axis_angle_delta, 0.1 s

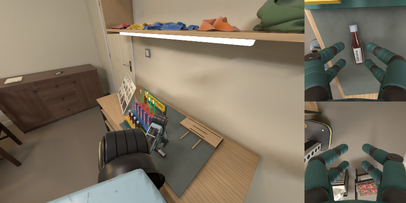R 365 -527 361, 1 -2 -100, 28 -96 2, 24, tips 19 -20 131, 19 20 131, -19 20 131, -19 -20 131. L 259 460 74, 0 2 -100, 98 19 0, 37, tips 19 27 131, 19 -27 131, -19 -27 131, -19 27 131. Base. Head 70 34. Camera 82 82 693, 28 78 -56, 94 -34 0

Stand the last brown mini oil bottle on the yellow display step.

right position: 0.0 0.0 0.0; rotation: -0.86 0.51 0.03 0.1; gripper: 2.4; index: 0.0 0.0 0.0; middle: 0.0 0.0 0.0; ring: 0.0 -0.1 0.0
left position: 0.4 -0.3 -0.6; rotation: -0.07 -0.03 1.00 8.5; gripper: 3.7; index: 0.0 0.0 0.0; middle: 0.0 0.0 0.0; ring: 0.0 0.0 0.0
base: 0.0 0.0 0.0
